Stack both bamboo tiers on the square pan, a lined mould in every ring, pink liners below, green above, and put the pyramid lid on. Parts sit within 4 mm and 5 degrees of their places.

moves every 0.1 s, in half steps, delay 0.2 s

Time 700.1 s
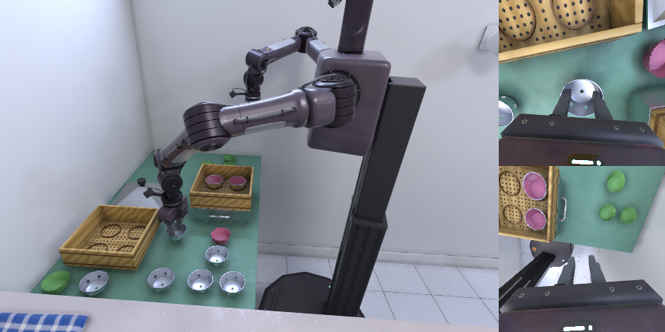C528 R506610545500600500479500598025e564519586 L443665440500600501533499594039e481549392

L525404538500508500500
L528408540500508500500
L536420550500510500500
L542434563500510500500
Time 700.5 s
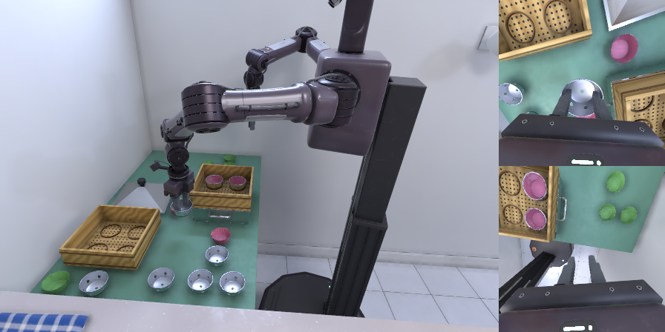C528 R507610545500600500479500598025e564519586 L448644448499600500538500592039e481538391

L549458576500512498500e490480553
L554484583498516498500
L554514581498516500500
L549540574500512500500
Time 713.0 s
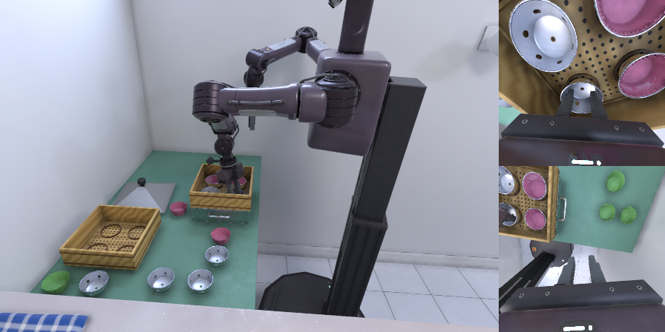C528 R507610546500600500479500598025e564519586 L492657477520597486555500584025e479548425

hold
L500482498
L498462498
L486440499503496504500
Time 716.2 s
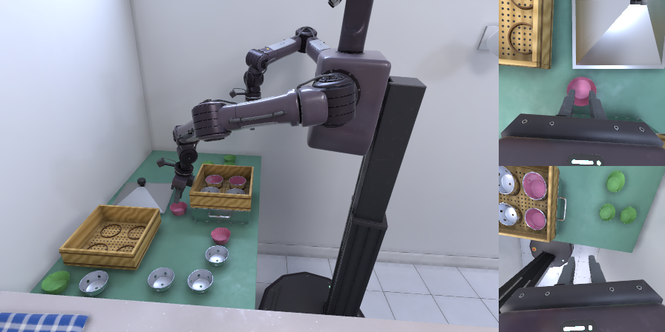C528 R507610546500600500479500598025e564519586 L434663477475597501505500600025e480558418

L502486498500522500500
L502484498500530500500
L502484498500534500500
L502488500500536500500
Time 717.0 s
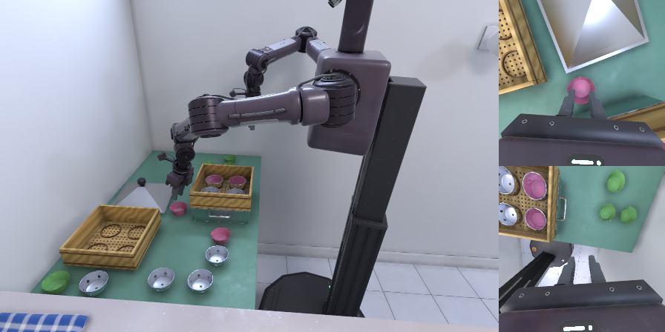C528 R507610545500600500479500598025e564519586 L434659478478597511547500588025e479552413

L502494498500536500500
L502494498500534500500
L504494499500534500500
L504494499500536500500
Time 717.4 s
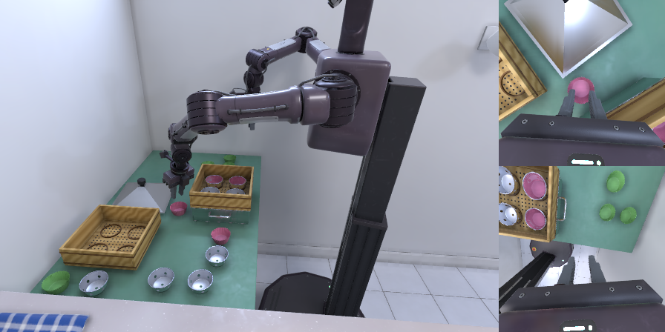C528 R507610545500600500479500598025e565519586 L434658478482597517567500574025e478551411

L502494498500536500500
L502494498500536500500e500488510
L502494498500536500500
L502494500500536500500
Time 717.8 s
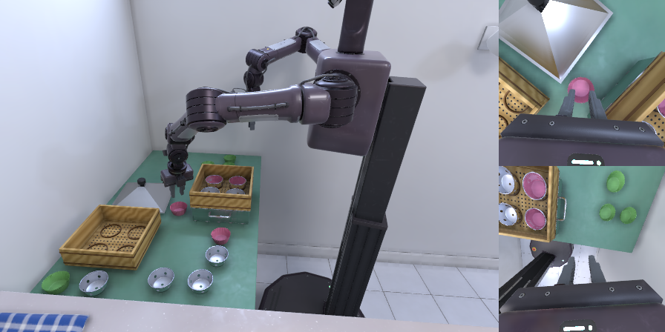C528 R507610545500600500479500598025e565519586 L434657478487597521585500553025e478549411

L504496499500536500500
L504494497500534500500e501506506
L504494497500534500500
L504498497500536500500
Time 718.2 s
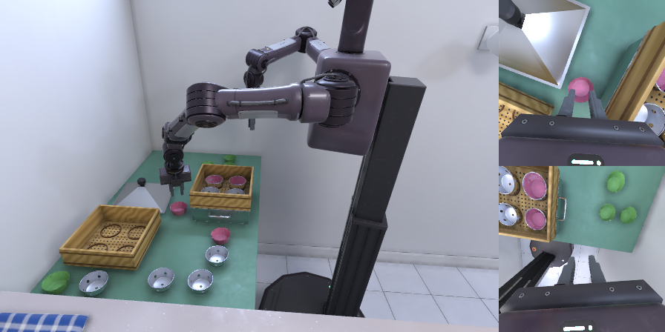C528 R507610546500600500479500598025e565519586 L434656478494597524597500525025e478546412

L504510497500534500500
L504526497500530500500e504532522
L504534497502520500500e504538520
L502530498502510500500
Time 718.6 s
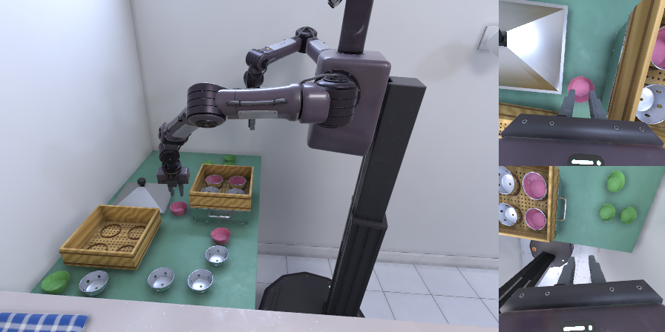C528 R507610545500600500479500598025e565519586 L434659478500597524600500499025e478549415

L502516498500504502500
L504504497
hold
hold
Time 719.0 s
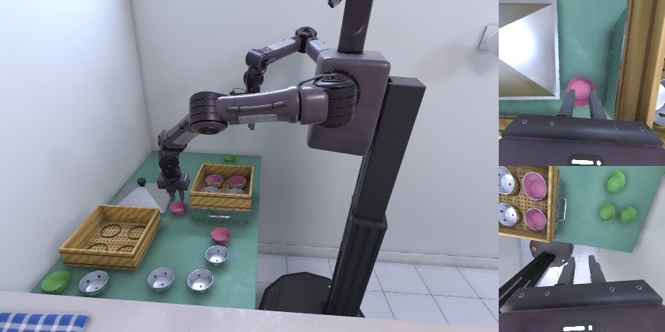C528 R506610545500600500479500598025e565519586 L434663478501597525600500494025e479552416

L502518498
L501536496
L501542496
L500538498e512544522
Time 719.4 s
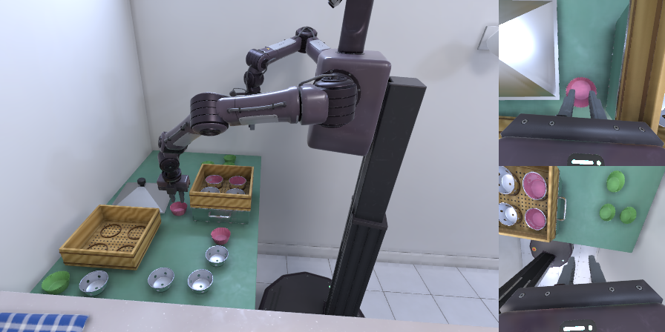C528 R507610545500600500479500598025e565519586 L434666478501597525600500495025e479553417

L504528497
L504518497500500500512
hold
L502502498
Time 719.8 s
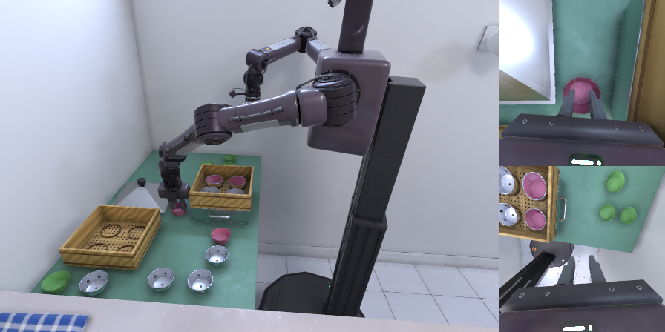C528 R506610545500600500479500598025e565519586 L434674478501597525600500494025e481561420

hold
hold
hold
hold
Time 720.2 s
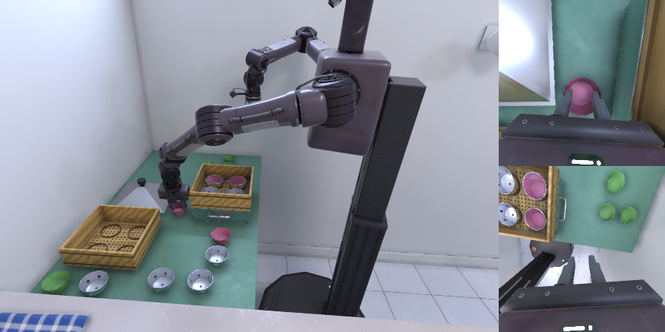C528 R507610545500600500479500598025e565519586 L434675478501597525600500494036e481562421

hold
L504484497
L504464497
L504434497
L507414497
L510402498
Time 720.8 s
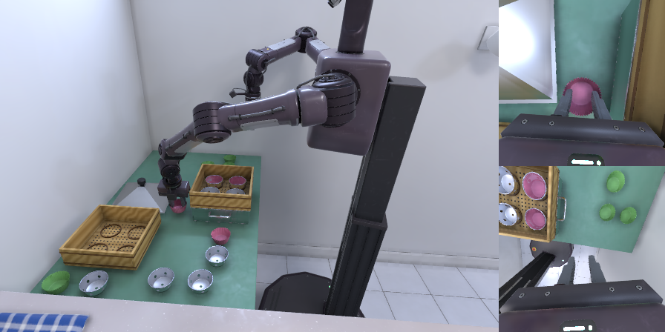C528 R506610546500600500479500598025e565519586 L434667478501597525600500495036e480556417

L516398499
L524398500e496436470
L535404500
L555420498
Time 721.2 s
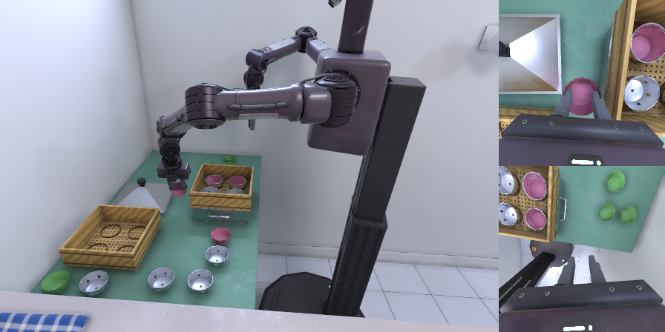C528 R507610545500600500479500598025e565519586 L437645478501597525600501495036e478542407

L575440500
L590474501
L594508501502500500500
L582542501e500522490
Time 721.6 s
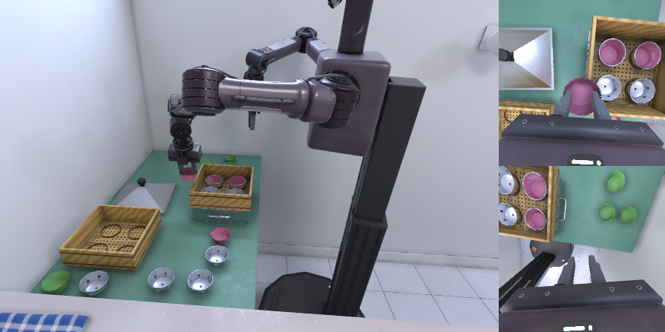C528 R507610545500600500479500598025e565519586 L450632478501597525600501495036e479535400

L561562501e497530505
L539558501e494530509
L520540500e496522511
L508518499
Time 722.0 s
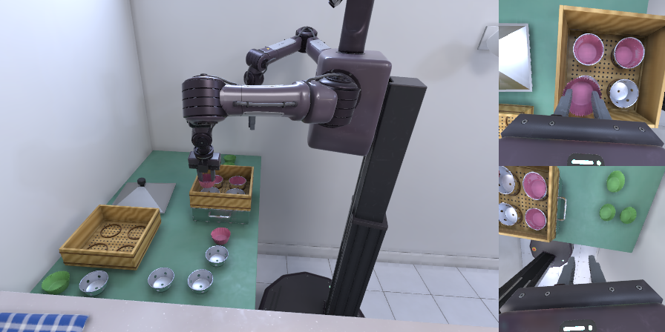C528 R507610545500600500479500598025e564519586 L466643479501597525600500495036e480541397

hold
hold
hold
hold
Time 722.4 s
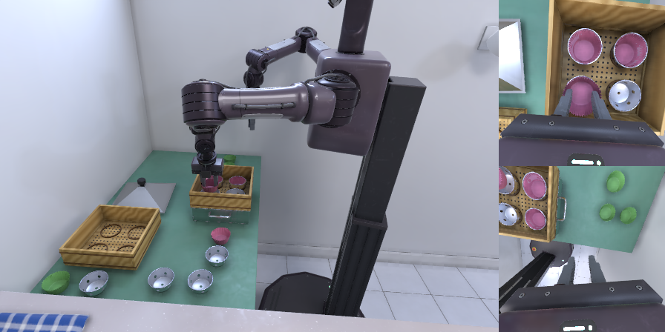C528 R507610545500600500479500598025e564519586 L467646479501597525600500495036e479542397

hold
hold
L500498500
hold
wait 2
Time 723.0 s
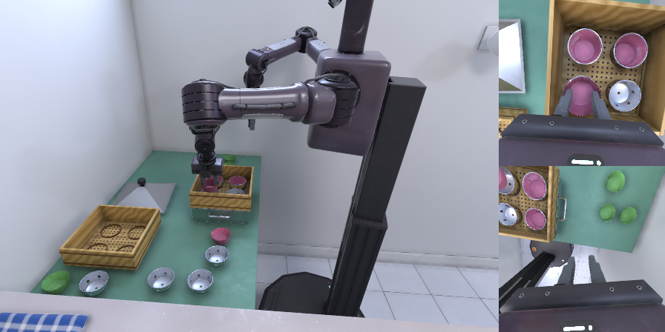C528 R507610545500600500479500598025e564519586 L467646479501597526600500495036e479542397

L502516498502500500500
L501534496
L501540496
L502534498
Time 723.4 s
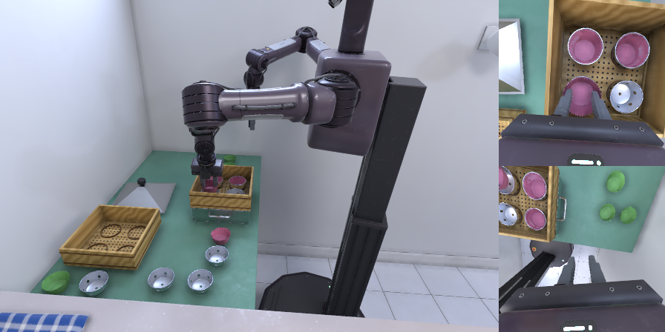C528 R507610545500600500479500598025e564519586 L467649479501597526600500495036e479543397

L502524500
L502516498
L502508498500500500500
L502504498500500500490
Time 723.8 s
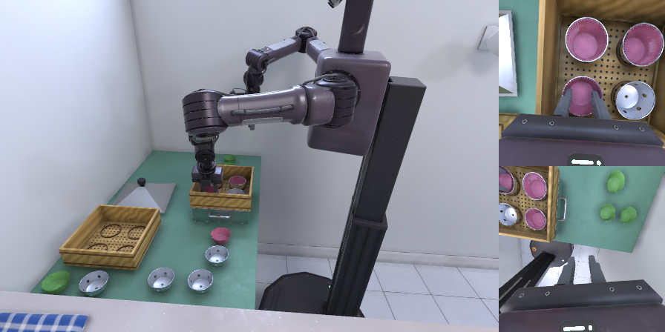C528 R506610545500600500479500598025e564519586 L466655479501596526600500495036e479547399

hold
L502500498
hold
hold
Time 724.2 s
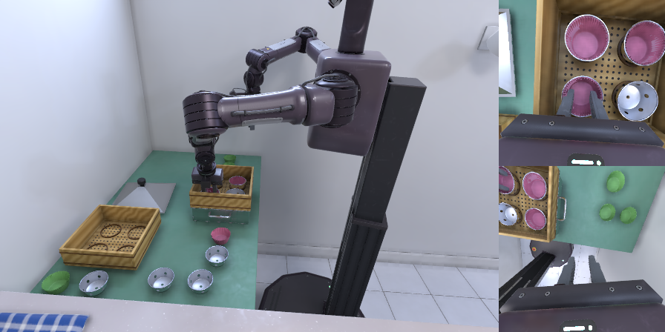C528 R507610545500600500479500598025e564519586 L467656479502596526600500495026e479548399

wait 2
L502482500
L503462495
L507436484498500500500e501462482
L512420467494500499500e505448473
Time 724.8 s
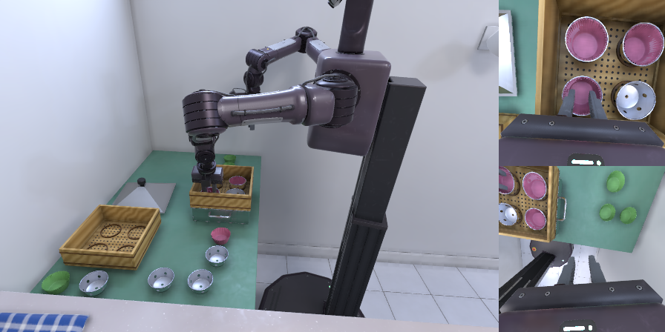C528 R506610545500600500479500598025e564519586 L467654479501596526600500495026e479548399

L522428441488500500500e509452464
L531452417484500501500e515464450
L535490406482500501500e515482459
L535528404482500501500e513504463
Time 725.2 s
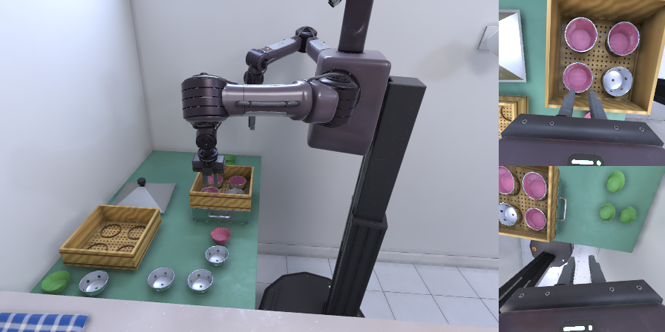C528 R507609546500600500479500598025e564518586 L470639470501598520600500495026e481538391

L529556417484500501500e507520480
L528576430486500501500
Re496498499 L523584439488500500500e504550489
L520580445490500500500e505554493
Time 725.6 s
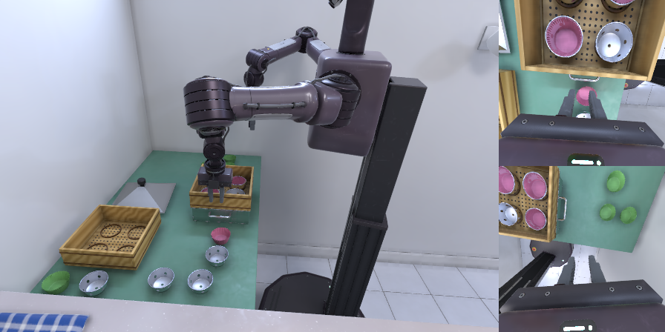C528 R506609545500600500479500598025e564519586 L478649449500600507600500495026e484539382

L517560458492500501500
L513538473494500501500
L508516488
L504504497
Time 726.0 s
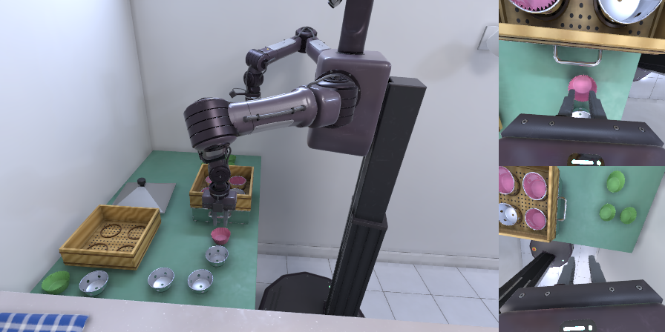C528 R506610545500600500479500598025e564519586 L481663439500600500600500495026e485548381

hold
hold
hold
hold
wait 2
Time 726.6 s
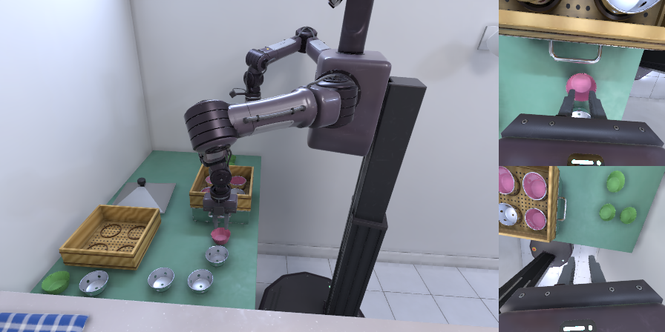C528 R507610545500600500479500598025e564519586 L481664439500600500600500495026e485548381

hold
L502518500e500518502
L500538500e503536504
L500544500
L502540498
L502528498
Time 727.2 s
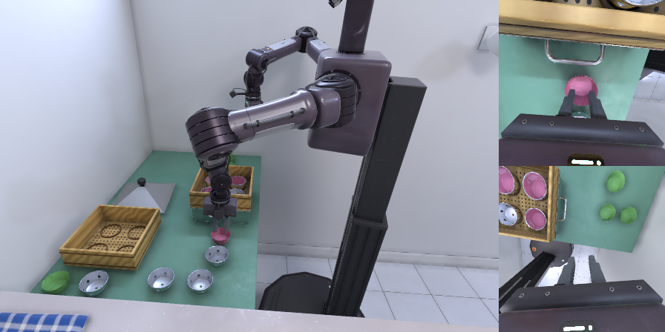C528 R506609545500600500479500598025e564518586 L481670439500600500600500495026e485554382

L502516500500500500510
L502508500
hold
L502500500
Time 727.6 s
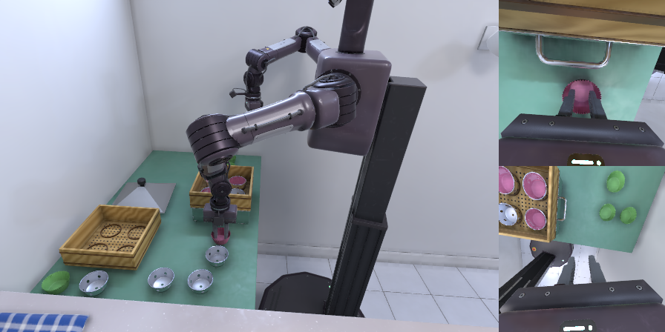C528 R506610545500600500479500598025e564518586 L481675439500600500600500495026e485556383

hold
hold
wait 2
L502484502
L503464506
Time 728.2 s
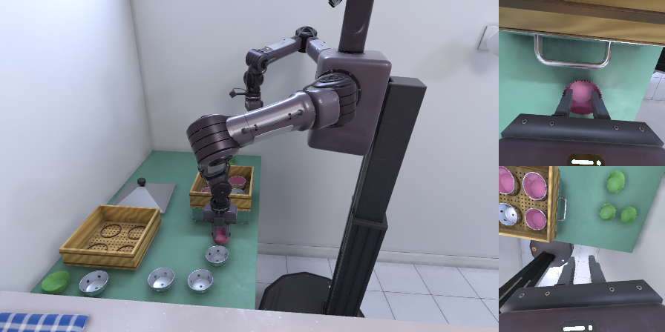C528 R506610545500600500479500598025e564518586 L481675439500600500600500495034e485556383

L504436511
L507414517
L511402524e494452499
L511400528
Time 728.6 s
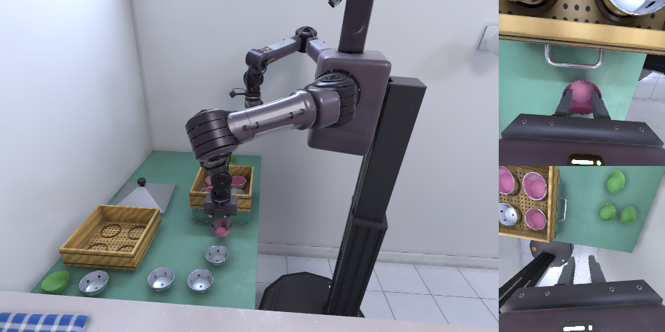C528 R506610545500600500479500598025e564518586 L482662442500600500600500495034e485551381

L511402535
L514406540
L519422556
L524442573e477476573
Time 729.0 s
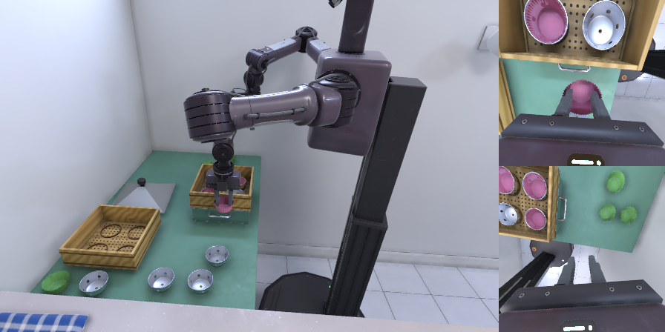C528 R507610545500600500479500598025e564519586 L484641450500600500600500495034e484541383

L527474589e475486592
L527506593e479486608
L525540579e487504602
L519560559
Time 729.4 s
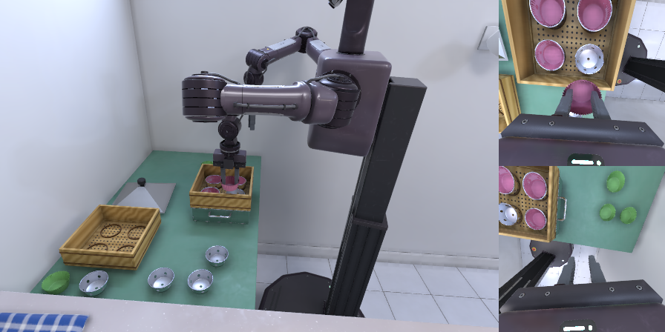C528 R507610545500600500479500598025e564519586 L488634465500600500600500495034e480538395

L513558534
L507542515e501536526
L503520504e501528506
hold
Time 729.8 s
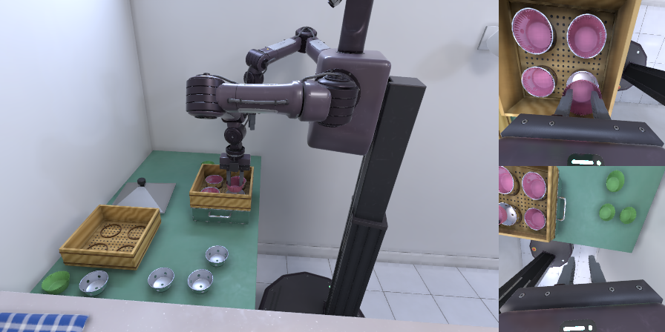C528 R507610546500600500479500598025e564519586 L492646477500600499600500495034e478543414

hold
hold
L502516498
L501534496502500500500
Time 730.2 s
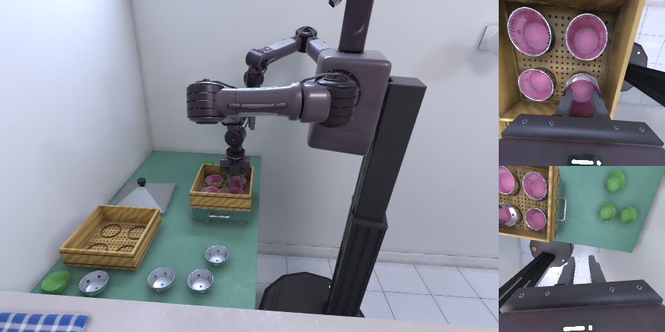C528 R507610545500600500479500598025e564518586 L492647478500600500600500495034e478545413

L501540496
L500534498
L502524498
L502516498
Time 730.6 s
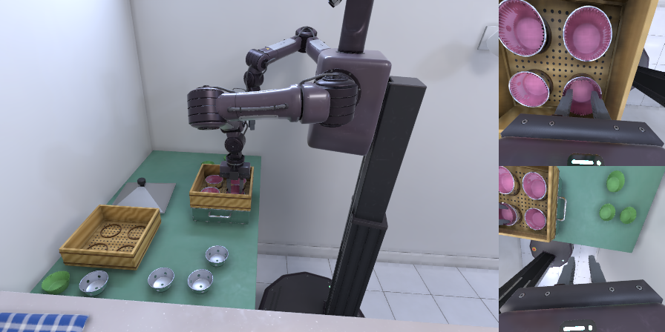C528 R507610546500600500479500598025e564518586 L492655477501600500600499495034e478550414

L502508498
L502502498500500500490
L502500498
L502502498
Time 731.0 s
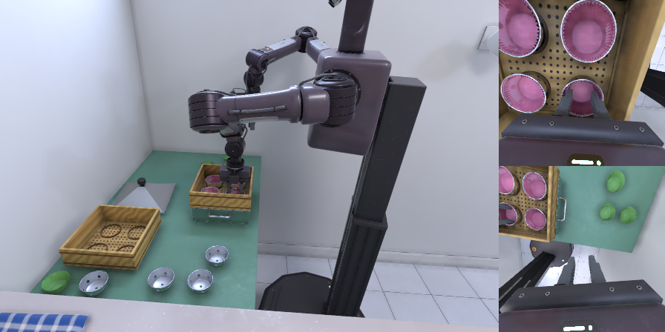C528 R507610546500600500479500598025e564518586 L492657477500600500600500495034e479551414

hold
hold
hold
hold
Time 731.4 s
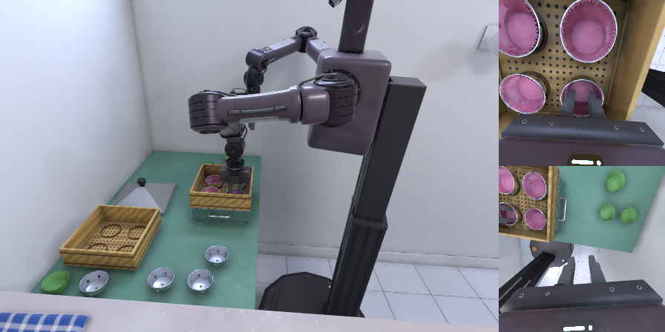C528 R507610546500600500479500598025e564518586 L492658477501600500600499495024e479552414

hold
hold
hold
L501498496
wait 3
L502484498
L499464496
L488438490e496460478
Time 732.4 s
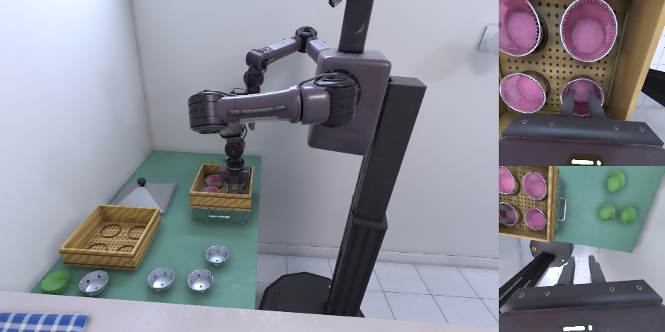C528 R507610546500600500479500598025e564518586 L492658477501600500600499495024e479551414

Re493502497 L474422478500500502516e496446468
L450432463
L430452450
L416470444
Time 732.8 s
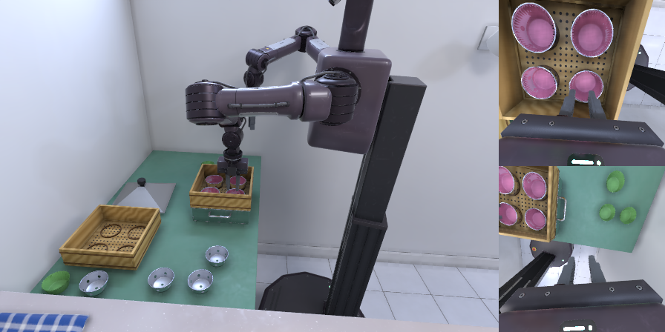C528 R507610546500600500479500598025e564518586 L488645475500600501600500495024e478543409

L414488441
L413502439
L414512441e506494477
L416520442500500500500e504500487
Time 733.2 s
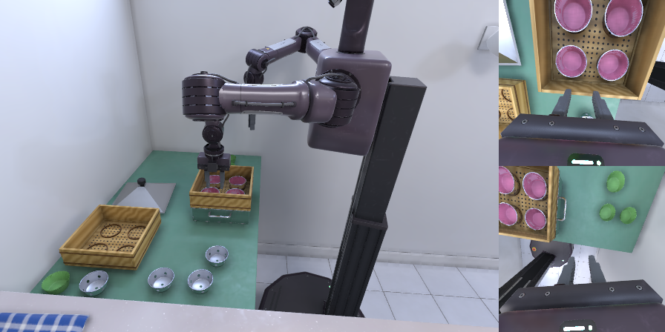C528 R506610545500600500479500598025e564519586 L471638464500600500600500495040e480538397

L416524444
L418526442
L416524444
L416526442
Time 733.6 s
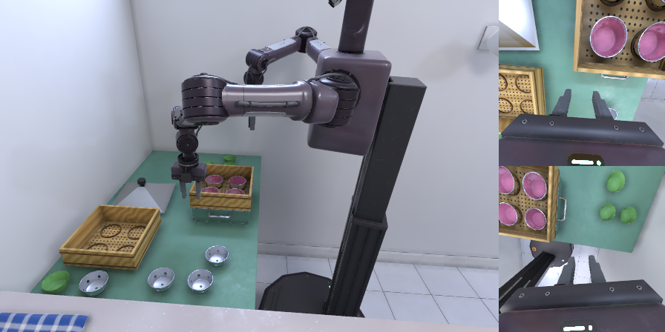C528 R507610545500600500479500598025e564519586 L450643449501600500600499495040e481539391

L418528444
L419526446
L425524449
L444516464
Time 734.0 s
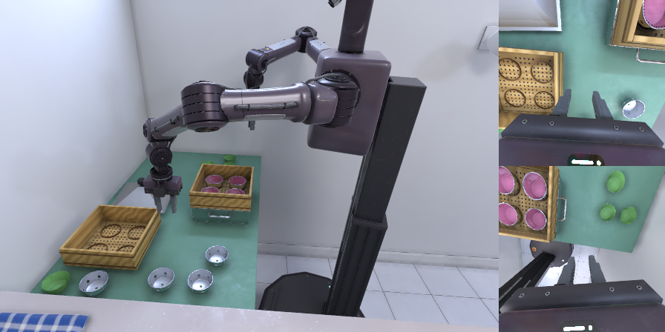C528 R506610545500600500479500598025e564519586 L431650437501600500600499495040e480544395

L467510476
L485502486
L497498496
hold
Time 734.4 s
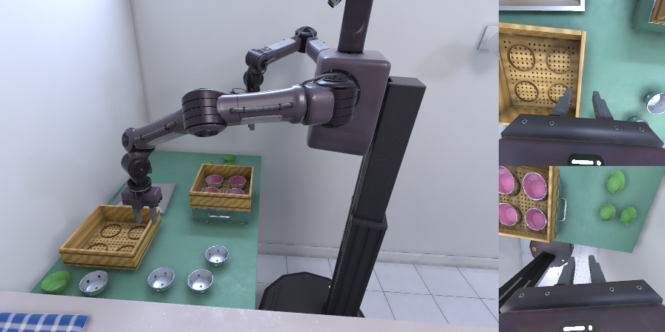C528 R506610545500600500479500598025e565519586 L419653429501600500600499495040e479547400

hold
hold
hold
hold
L506498501
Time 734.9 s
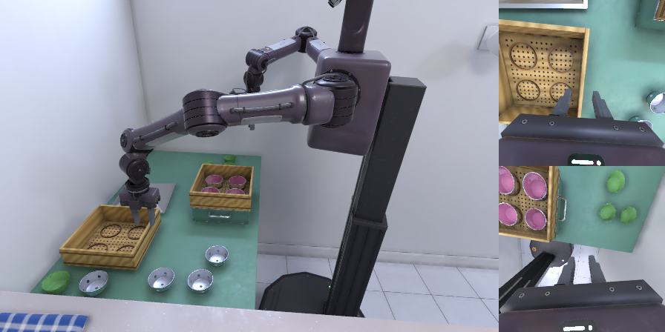C528 R506610545500600500479500598025e565519586 L419653429500600500600500495040e479547400

hold
L504498499
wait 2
L502526500
L502552500
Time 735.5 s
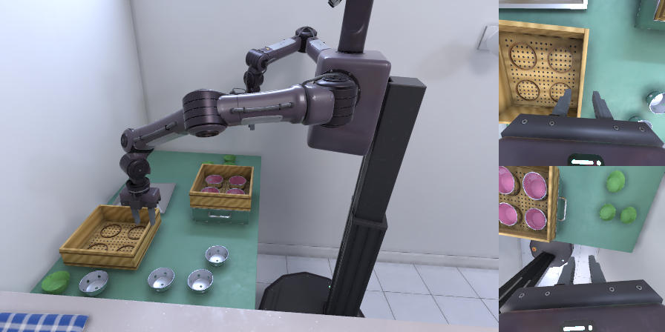C528 R507610545500600500479500598025e565519586 L419653430500600500600500495040e479547400

L504560499
L502552500
L504538499
L504524497500500502460
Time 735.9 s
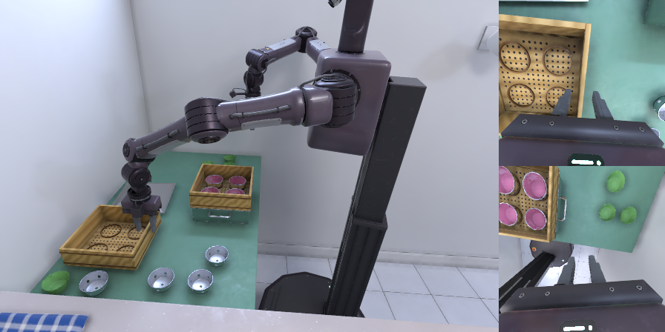C528 R506610545500600500479500598025e564519586 L419662430500600500600500495040e479554404

L506512497
L504502497
hold
hold
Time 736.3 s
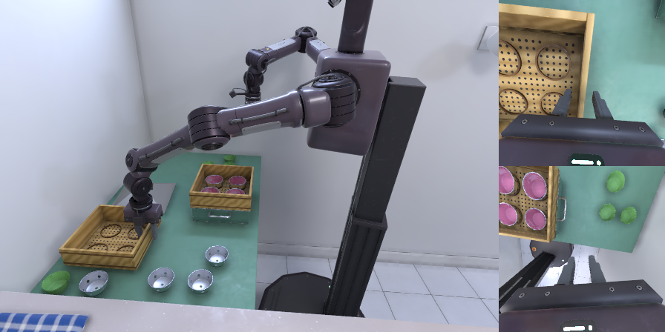C528 R507610545500600500479500598025e565519586 L419669430500600500600500495038e480559407

hold
hold
hold
L509492502
L516480507
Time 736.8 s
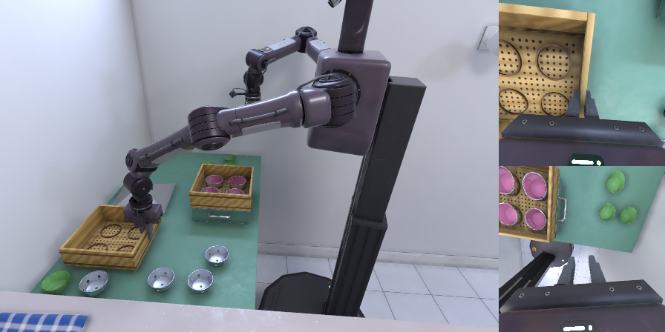C528 R506610545500600500479500598025e565519586 L419669430500600501600500495008e480559407

L525458514
L533440522
L542426527
L548420530
